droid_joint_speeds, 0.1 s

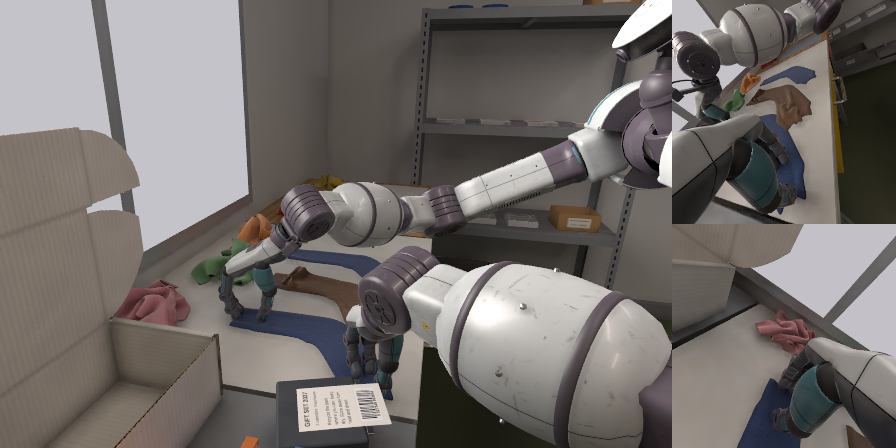R joints 93 3 -62 73 21 -82 57, 886 172 823, 3 1 -100, 100 0 3, 34, tips 21 30 153, 30 83 155, 6 85 154. L joints 66 75 -45 117 91 -52 -26, 606 312 822, 1 -2 -100, -53 85 -2, 33, tips 21 -32 153, 30 -85 154, 6 -85 154. Torso joints 375. Base. Camera 538 893 1273, 21 -93 -31, -97 -23 1

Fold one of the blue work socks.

[-0.02, 0.01, 0.00, 0.02, -0.01, -0.01, 0.01, 0.81, 0.005, 0.066, -0.011, 0.000, -0.039, -0.009, 0.000, -0.020, -0.006, 0.01, -0.04, -0.01, -0.01, -0.03, -0.02, 0.02, 0.83, 0.005, -0.076, -0.019, 0.000, 0.051, -0.010, 0.000, 0.033, -0.010, 0.000, 0.000, 0.000, 0.00]
